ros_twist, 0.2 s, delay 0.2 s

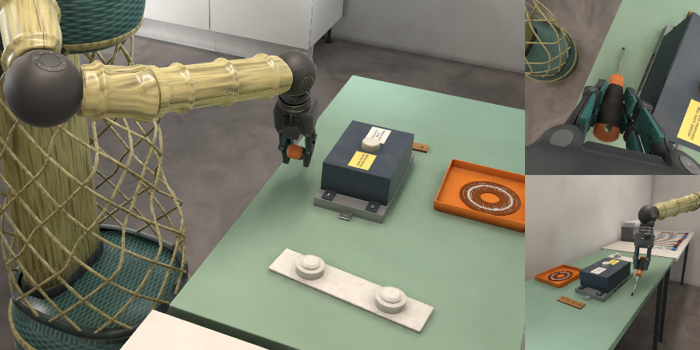R 649 -110 909, -3 34 -94, 99 13 1, 31. Camera 1088 -1362 1701, -32 78 -54, 92 40 3

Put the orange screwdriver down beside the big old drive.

twist: {linear: {x: 0.002, y: -0.033, z: -0.089}, angular: {x: -0.42, y: -0.05, z: 0.00}}
gripper: {position: 0.026}
